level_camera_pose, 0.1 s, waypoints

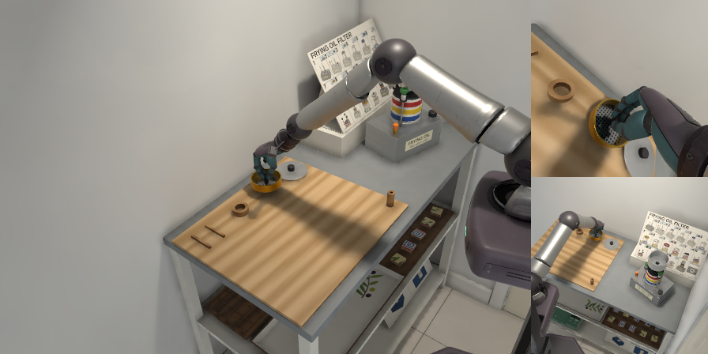R -65 833 1158, -4 100 3, -83 -5 55, 3, tips 16 37 124, 24 55 125, 5 56 125, -10 41 57, -22 41 51. Base. Camera 1769, -5 59 81, 100 8 0
R484708539496600503417495555003t500500500i500500500m500500500r500500500l500500500 B500500500

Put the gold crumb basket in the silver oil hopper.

R484708539496600503417495556000t502520492i497490496m500491495r500499501
